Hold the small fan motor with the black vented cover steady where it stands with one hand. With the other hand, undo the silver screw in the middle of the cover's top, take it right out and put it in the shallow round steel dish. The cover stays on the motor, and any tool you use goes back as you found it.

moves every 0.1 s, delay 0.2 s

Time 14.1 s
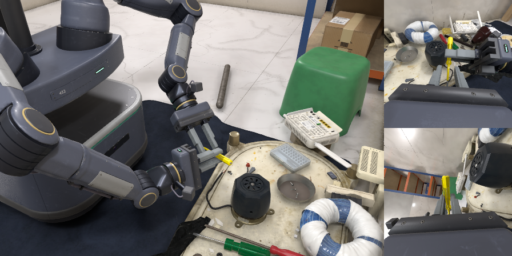C535 R519641420584500554514597478013e432583357 L512644426544558431416500446035e496585539

L495494508
L492489514
L490484517
R501502500499500500500 L492478514
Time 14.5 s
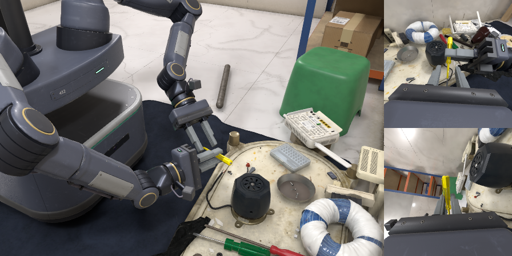C535 R519641420584500554514597478013e432583356 L510642428544558431416500446035e495584541

R501502500497500498500 L497473506
R501502500491500494500 L503470495
R501502499484500490500 L509470485
R500502499478500487500 L511474482502500501500
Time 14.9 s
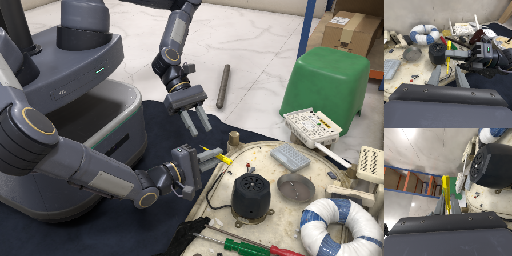C535 R519641420584500554515596476013e432583357 L507632433544558431416500446035e496577546

R500502500474500484500 L512480483505500503500
R501502500471500482500 L510490486512500508500
R501502500470500481500 L508498487518501512500
R501502500471500482500 L507505490521500513500
